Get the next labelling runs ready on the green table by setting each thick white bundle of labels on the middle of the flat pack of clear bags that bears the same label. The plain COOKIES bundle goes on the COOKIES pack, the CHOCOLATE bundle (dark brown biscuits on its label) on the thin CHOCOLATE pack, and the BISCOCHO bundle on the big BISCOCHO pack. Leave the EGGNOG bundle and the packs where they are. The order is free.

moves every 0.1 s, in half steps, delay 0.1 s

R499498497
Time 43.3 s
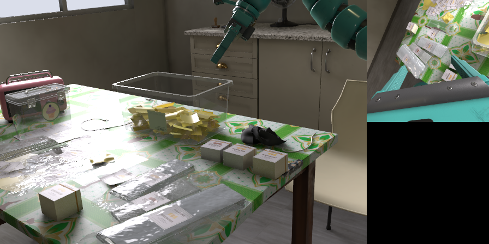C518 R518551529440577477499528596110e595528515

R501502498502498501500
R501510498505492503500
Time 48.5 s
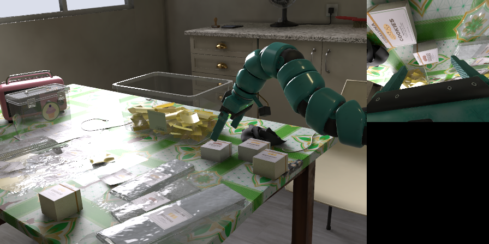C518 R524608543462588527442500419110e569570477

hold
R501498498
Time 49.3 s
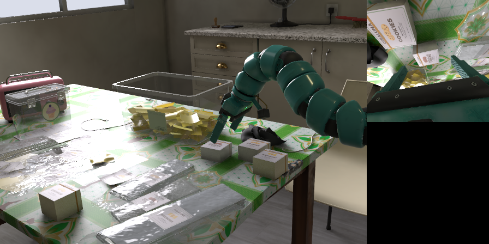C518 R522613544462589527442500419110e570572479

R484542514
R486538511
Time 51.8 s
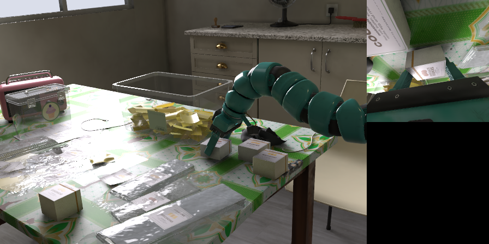C518 R517621549462588527442500419072e571573485

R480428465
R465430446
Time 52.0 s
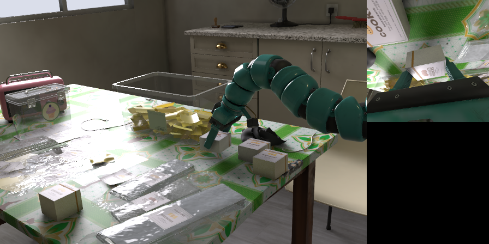C518 R516614547462588527442500419072e569570483

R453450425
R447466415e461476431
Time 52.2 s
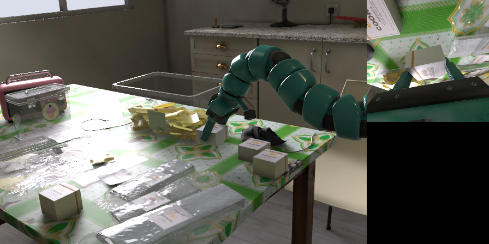C518 R512608540462588527442500419072e564567477

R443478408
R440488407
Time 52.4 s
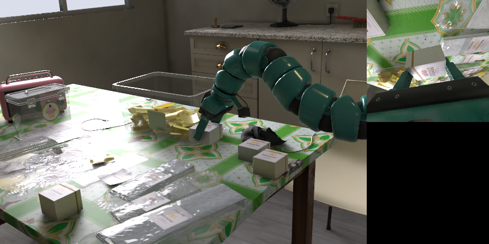C518 R506605531462588527442500419072e560565469

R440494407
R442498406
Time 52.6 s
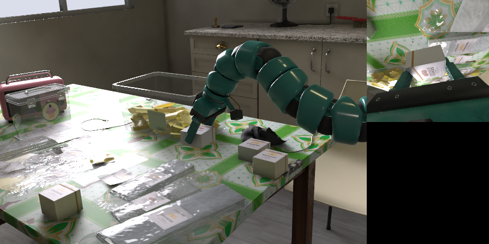C518 R499604519462589527442500419072e557565462

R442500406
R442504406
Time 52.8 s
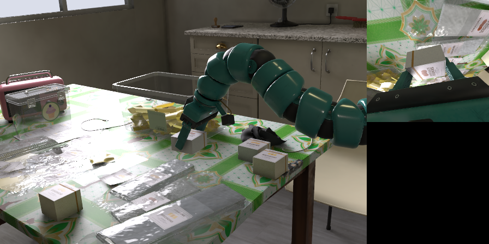C518 R494604512462589527442500419072e554565455

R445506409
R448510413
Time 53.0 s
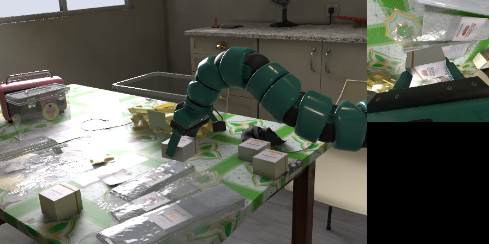C518 R488605502462589527442500419072e552565449

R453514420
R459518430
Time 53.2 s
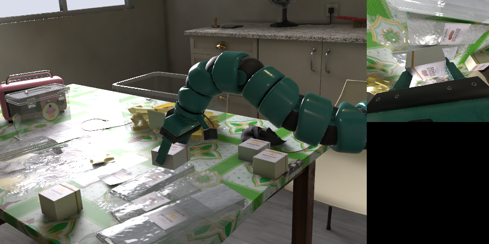C518 R482607494462589527442500419072e550565445

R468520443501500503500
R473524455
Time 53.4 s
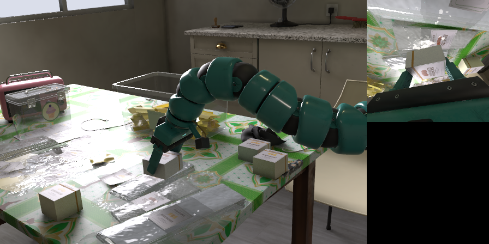C518 R477609486462588527442500419072e549566442

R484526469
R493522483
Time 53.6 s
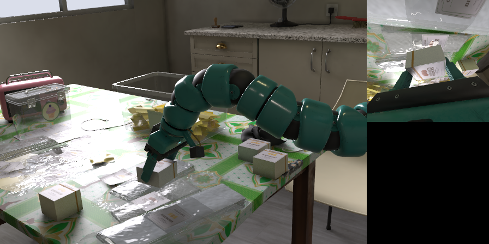C518 R475612482462588528442500419072e548567440

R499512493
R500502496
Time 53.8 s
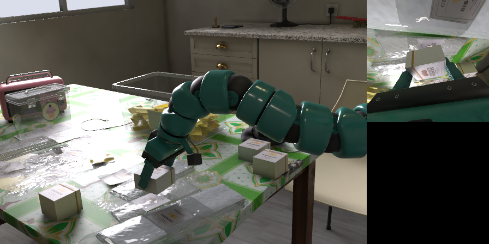C518 R475614481462588527442500419072e548568440

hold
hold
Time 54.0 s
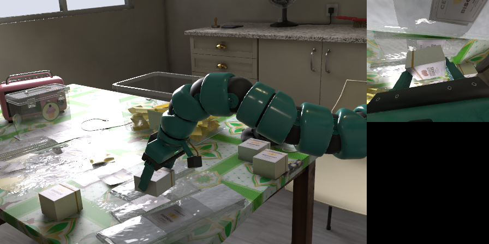C518 R475614481462588527442500419072e548568440

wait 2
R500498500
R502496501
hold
